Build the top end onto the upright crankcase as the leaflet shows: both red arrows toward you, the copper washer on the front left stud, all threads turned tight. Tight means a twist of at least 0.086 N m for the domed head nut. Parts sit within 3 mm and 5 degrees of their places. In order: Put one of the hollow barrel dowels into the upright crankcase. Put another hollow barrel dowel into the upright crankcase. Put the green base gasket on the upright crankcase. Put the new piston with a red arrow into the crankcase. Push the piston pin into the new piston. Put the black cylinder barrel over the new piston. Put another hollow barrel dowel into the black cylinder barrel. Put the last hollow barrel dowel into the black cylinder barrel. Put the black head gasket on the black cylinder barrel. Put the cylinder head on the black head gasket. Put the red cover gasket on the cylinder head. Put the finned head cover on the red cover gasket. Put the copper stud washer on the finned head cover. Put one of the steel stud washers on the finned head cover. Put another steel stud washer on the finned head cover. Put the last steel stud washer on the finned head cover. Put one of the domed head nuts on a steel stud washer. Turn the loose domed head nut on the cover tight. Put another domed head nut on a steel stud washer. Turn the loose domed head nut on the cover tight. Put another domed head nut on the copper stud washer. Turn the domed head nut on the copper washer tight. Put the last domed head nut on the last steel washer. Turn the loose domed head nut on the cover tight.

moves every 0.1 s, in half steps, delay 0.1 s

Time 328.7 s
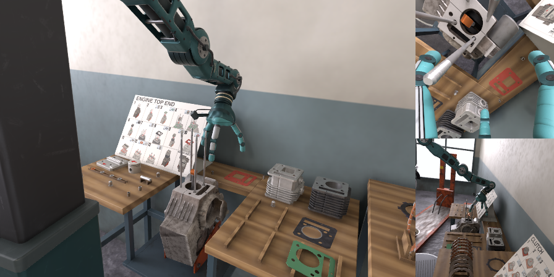C518 R514579466500600500533500594148t500416653i573542653m427542653e488497430

hold
R504496508504502498500
R510492522510504496500
R519480544520508490500
R526464567532512485500
R528446581542520483500
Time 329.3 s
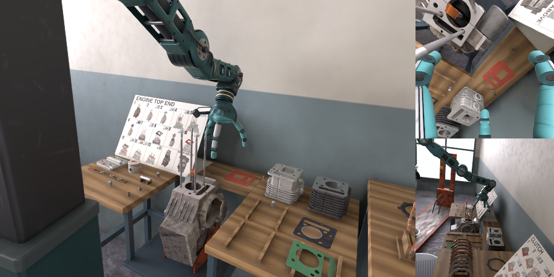C518 R517576472505599510536489592148t500416653i573542653m427542653e488498429

R526428589546526485500
R516416586544534491500
R504410580542542501500
R490420566536548513500
R477432553529550523500
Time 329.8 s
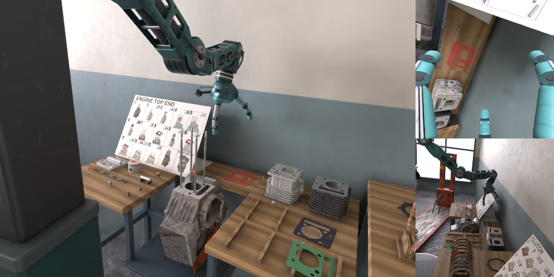C518 R521556495521589542559455567148t500416653i573542653m427542653e486503426

R463450535517550534500
R452466519507550540500
R446482503497548544500
R442494493487546546500
R436496489481540544500
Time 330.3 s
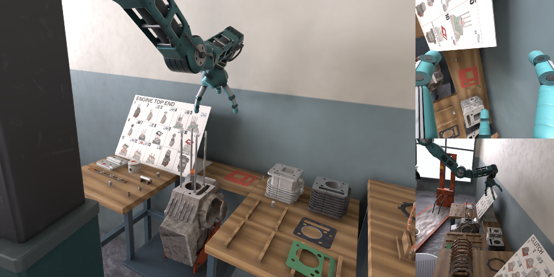C518 R510546501511591541593476528148t500416653i573542653m427542653e486502427

R428490494477534541500
R422486504479520536500
R420486516483506530500
R432492520490496520500
R450496519498490512500
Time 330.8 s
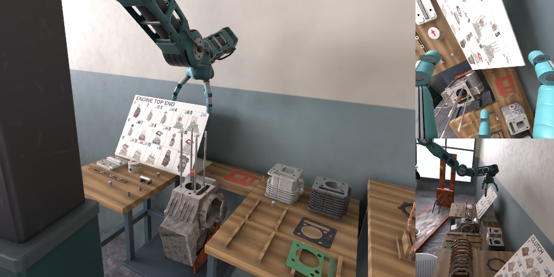C518 R490544501487596523599510511148t500416653i573542653m427542653e485498431

R472500513500492506500
hold
hold
hold
hold
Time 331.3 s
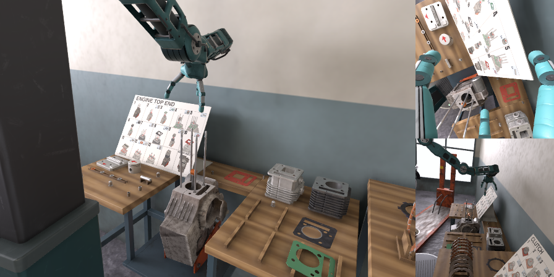C518 R484543503483596522598514515148t500416653i573542653m427542653e483495434

R500498500
R500490500e500490500
R500478500e500478500
R500472500e500472500
R500480498e500480498
hold
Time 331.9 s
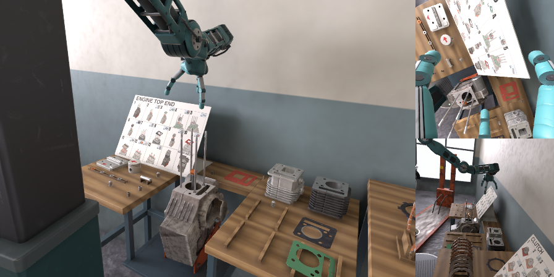C518 R485540504483596522598514515148t500416653i573542653m427542653e483492434

hold
hold
B497500505
B487500518
R498498498 B473499536
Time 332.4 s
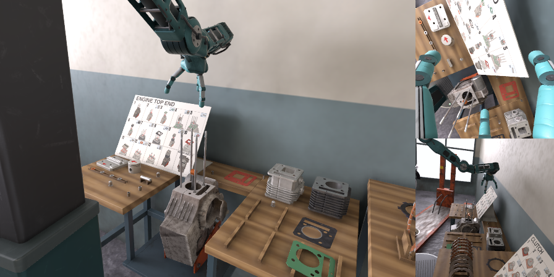C518 R484539503483596522598514515148t500416653i573542653m427542653e483491433

R492494494 B460498553
R490492490502498500500 B453497562
R492492490 B452497564
B456498558
B464498546
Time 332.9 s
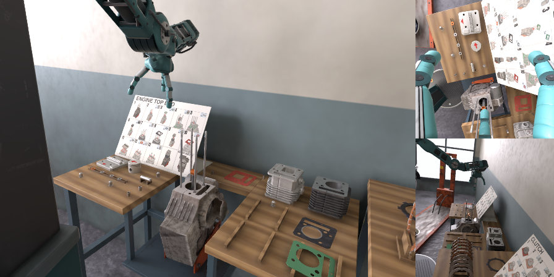C518 R449538488479596519593514533148t500416653i573542653m427542653e462490420

B477499530
R508506510
hold
hold
R500502504
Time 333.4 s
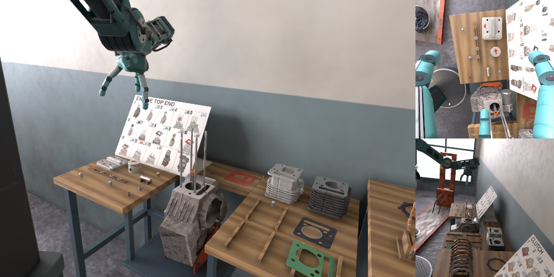C518 R435538478477596517590514542148t500416653i573542653m427542653e453490411

R500498496500502500500
hold
hold
hold
hold
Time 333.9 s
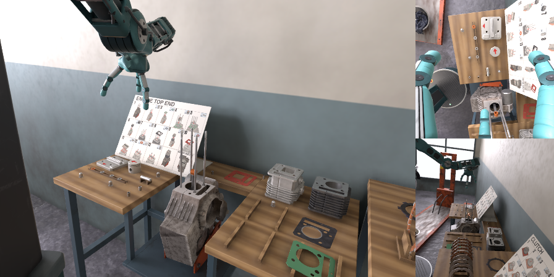C518 R435538478477596517590514541148t500416653i573542653m427542653e453491411

hold
R496494514502508502500
R491484528504520504500
R485472554508536506500
R484464578510548508500
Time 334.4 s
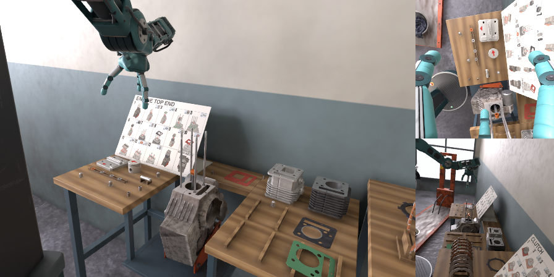C518 R434537482477595519592515535148t500416653i573542653m427542653e453490412

R488458590512554508500
R494458588512554508500
R500466566510544508500
R503476542508530506500
R502488520506514502500
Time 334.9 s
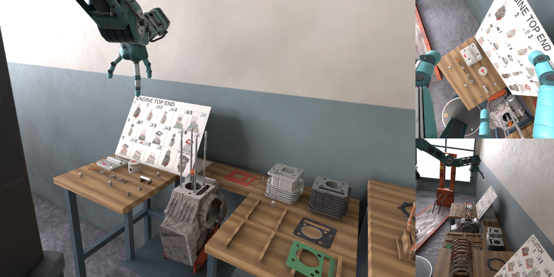C518 R432528502483592536598520495148t500416653i573542653m427542653e450485415

R502494508
hold
hold
R516502500500506500500
R536502499500514500500
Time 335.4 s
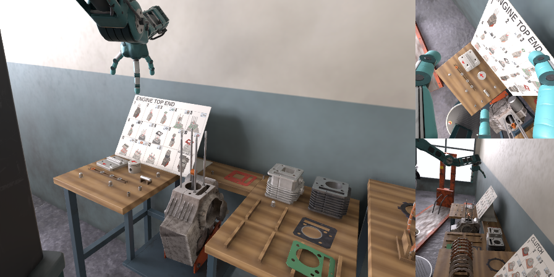C518 R432526505485591539597521489148t500416653i573542653m427542653e450485415

R568500496500524500500
R596500494500534500500
R618500489500542500500
R628500483500546500500
R632500477500548500500
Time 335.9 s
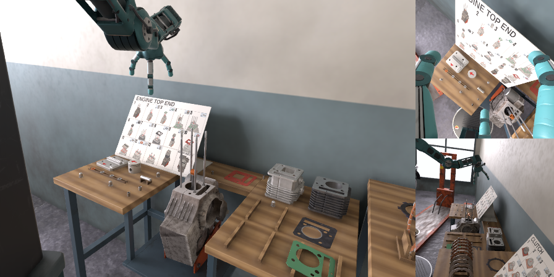C518 R452526504494591542592521466148t500416653i573542653m427542653e457490411

R629502469500548498500
R627500461500548498500
R625500455500548498500
R621500449500548500500
R621500443500548500500
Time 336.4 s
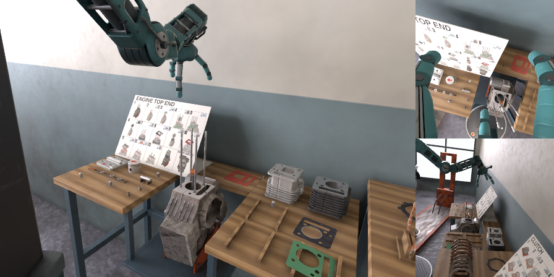C518 R486526496512591540569521431148t500416653i573542653m427542653e467498402

R617500437500546498500
R612500431498546498500
R608500426500546500500
R604500420500546500500
R600500412500548498500
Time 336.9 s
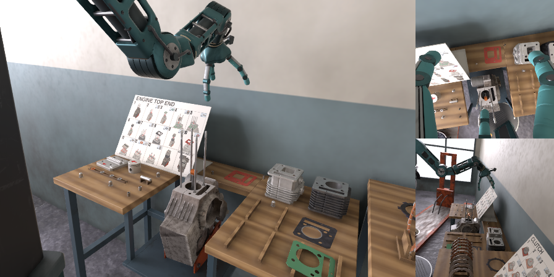C518 R517526479528591532534522409148t500416653i573542653m427542653e474503393

R596500408498548498500
R590500404498546500500
R584500400500546500500
R578500394500546498500
R571500388498546498500
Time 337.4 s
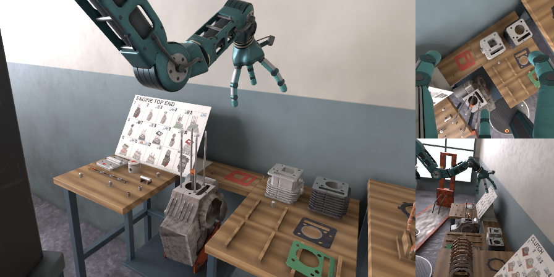C518 R542526454538591518494522403148t500416653i573542653m427542653e479508383

R565498384498548500500
R559500383498548500500
R549500389498544500500
R540500399498538498500
R526500425500528498500
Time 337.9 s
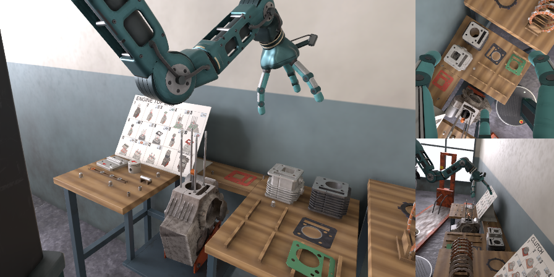C518 R559526424542591500455521413148t500416653i573542653m427542653e482511373

R515500452500518500500
R505500478498510500500
R502500494
hold
hold
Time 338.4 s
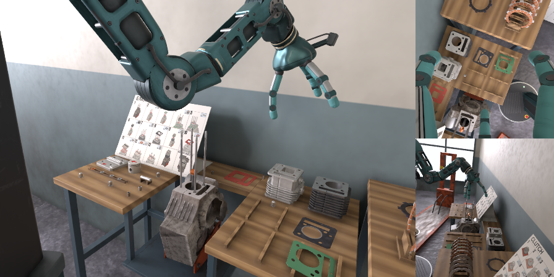C518 R563526412542591493442521422148t500416653i573542653m427542653e482513370

hold
hold
hold
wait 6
R486502508500496502500t500503500i498499500m502499500
R470506519500492502500t500508500i493496500m507496500
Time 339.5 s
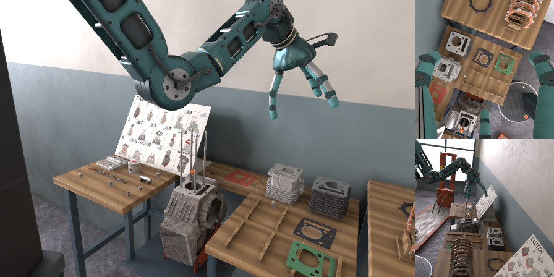C518 R562526412542591493442521421148t500416653i573542653m427542653e482513370

R445510533500484504500t500512500i490494500m510494500
R421514544500478506500t500510500i490494500m510495500
R399518550500472508500t500508500i491495500m509495500
R387522553500470510500t500505500i491495500m509495500
R381526549500468510500t500505500i491495500m509495500
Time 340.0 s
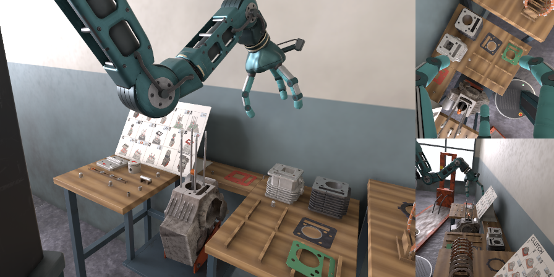C518 R543530422538593501457519412120t500431653i559534653m441534653e475517370

R381528543500468510500t500506500i491495500m509495500
R381532535498466510500t500507500i490494500m509495500
R381534531498466512500t500508500i490494500m510494500
R381540527496466512500t500508500i490494500m510494500
R380546521496464510500t500508500i490494500m510494500
